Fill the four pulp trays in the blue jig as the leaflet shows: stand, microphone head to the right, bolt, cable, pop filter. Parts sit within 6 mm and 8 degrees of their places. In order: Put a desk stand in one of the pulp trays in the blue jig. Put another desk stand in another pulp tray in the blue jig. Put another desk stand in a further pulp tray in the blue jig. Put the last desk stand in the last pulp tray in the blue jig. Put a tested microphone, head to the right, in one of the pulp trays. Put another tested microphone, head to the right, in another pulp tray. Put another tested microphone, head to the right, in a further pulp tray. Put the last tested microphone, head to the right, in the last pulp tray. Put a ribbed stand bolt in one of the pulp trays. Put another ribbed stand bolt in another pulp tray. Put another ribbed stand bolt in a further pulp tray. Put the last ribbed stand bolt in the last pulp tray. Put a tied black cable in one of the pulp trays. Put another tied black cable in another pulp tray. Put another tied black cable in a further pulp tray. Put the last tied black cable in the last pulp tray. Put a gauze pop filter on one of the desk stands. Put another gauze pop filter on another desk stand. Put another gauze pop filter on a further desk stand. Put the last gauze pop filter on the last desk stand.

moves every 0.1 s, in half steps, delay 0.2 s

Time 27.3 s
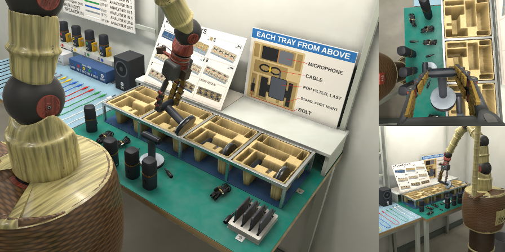C532 R487656535476596516561502579071e456510473

R483540588477500466500
R492554549487500480500
R499548516
R503528494
hold
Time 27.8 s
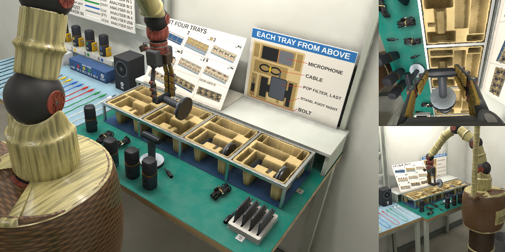C532 R483663561507599493562501579071e447518496

hold
R500498498498500498500
hold
hold
hold
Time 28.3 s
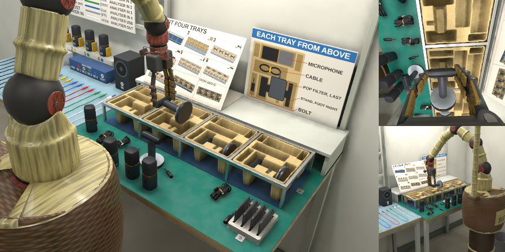C532 R483666560508599493562500579071e448520498

hold
R501494494
R503494494
hold
hold
